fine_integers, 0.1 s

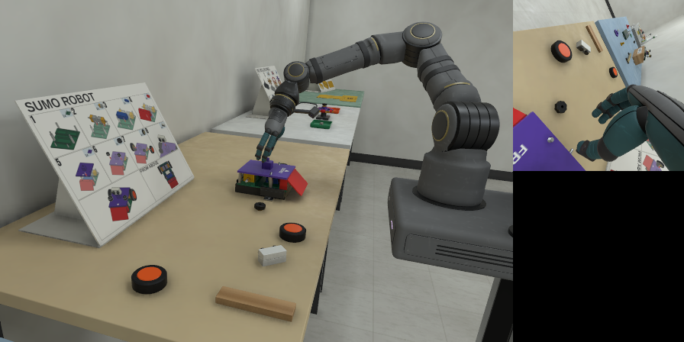R 485 4 123, 27 0 -96, 3 100 1, 38, tips 13 14 105, 18 64 106, 3 64 105. Base. Camera 263 868 378, 26 -91 -32, -96 -29 5
48489,397,12292,442,28653,26,3777,1301,1397,10451,1756,6427,10559,323,6443,10515,0,0,0

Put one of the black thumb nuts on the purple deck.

47917,5748,9413,477,30954,-7,3781,1306,1333,10452,1752,6448,10561,319,6453,10513,5,17,0
